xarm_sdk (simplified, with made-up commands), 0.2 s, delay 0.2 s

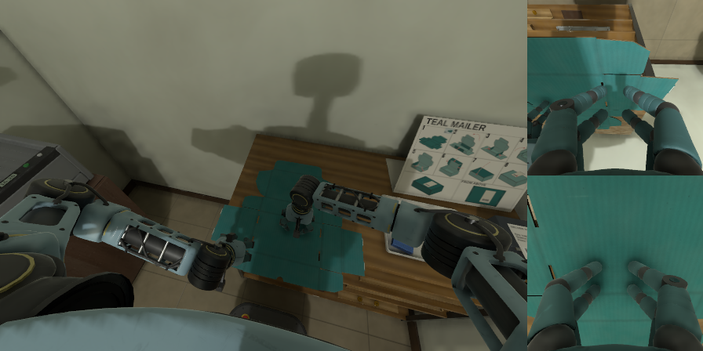R 432 -26 877, 0 0 -100, 0 100 0, 33, tips 18 -25 131, 19 25 131, -19 25 131, -19 -29 131. L 305 140 926, 50 -3 -86, 2 100 -3, 20, tips 19 18 131, 19 -18 131, -19 -18 131, -19 18 131. Base. Camera 122 18 1546, 59 14 -79, 23 -97 0
right.set_servo_cartesian([432.5, -26.1, 877.5, -179.7, 0.1, 179.8])
right.set_gripper_position(254)
right.move_thumb(18.4, -24.7, 131.1)
right.move_index(18.6, 24.8, 130.7)
right.move_middle(-18.6, 25.1, 130.8)
right.move_ring(-18.6, -29.2, 131.1)
left.set_servo_cartesian([304.8, 139.7, 926.5, -178.1, 30.1, 180.0])
left.set_gripper_position(152)
left.move_thumb(18.6, 18.1, 130.8)
left.move_index(18.6, -18.1, 131.3)
left.move_middle(-18.6, -17.6, 130.6)
left.move_ring(-18.6, 17.7, 130.6)
base.move(0.0, 0.0, 0.0)

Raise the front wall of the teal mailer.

right.set_servo_cartesian([431.7, -27.0, 866.6, -180.0, 0.3, 179.8])
right.set_gripper_position(359)
right.move_thumb(19.4, -27.9, 133.1)
right.move_index(18.6, 34.1, 132.5)
right.move_middle(-18.6, 33.3, 132.5)
right.move_ring(-18.6, -28.3, 131.6)
left.set_servo_cartesian([223.5, 69.7, 893.3, -176.6, 37.6, 180.4])
left.move_thumb(18.6, 18.2, 130.9)
left.move_index(18.6, -18.4, 131.3)
left.move_middle(-18.6, -17.7, 130.7)
left.move_ring(-18.6, 17.8, 130.6)
